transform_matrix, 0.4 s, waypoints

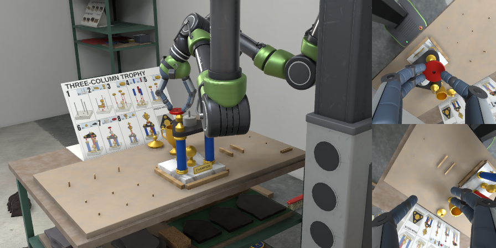R 563 -145 245, 0 0 -100, -70 71 0, 65, tips 0 -42 145, 12 41 146, -12 40 146. L 423 128 256, 0 1 -100, 71 70 1, 28, tips 0 21 143, 12 -24 146, -12 -24 146. Base. Camera -659 840 638, 78 -54 -32, -58 -82 -4
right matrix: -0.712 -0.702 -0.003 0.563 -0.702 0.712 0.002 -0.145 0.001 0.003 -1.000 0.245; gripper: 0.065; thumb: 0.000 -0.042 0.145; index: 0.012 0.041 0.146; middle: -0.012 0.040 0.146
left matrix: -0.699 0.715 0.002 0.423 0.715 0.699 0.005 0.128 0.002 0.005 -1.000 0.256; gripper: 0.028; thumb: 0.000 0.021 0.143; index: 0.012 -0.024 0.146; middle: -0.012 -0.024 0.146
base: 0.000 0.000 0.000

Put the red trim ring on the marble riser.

right matrix: -0.712 -0.702 -0.003 0.563 -0.702 0.712 0.003 -0.146 0.000 0.004 -1.000 0.245; thumb: 0.000 -0.041 0.145; middle: -0.012 0.041 0.146
left matrix: -0.705 0.709 0.004 0.437 0.709 0.705 -0.003 0.075 -0.004 0.001 -1.000 0.253; gripper: 0.013; thumb: 0.000 -0.003 0.132; index: 0.012 -0.003 0.138; middle: -0.012 -0.002 0.138
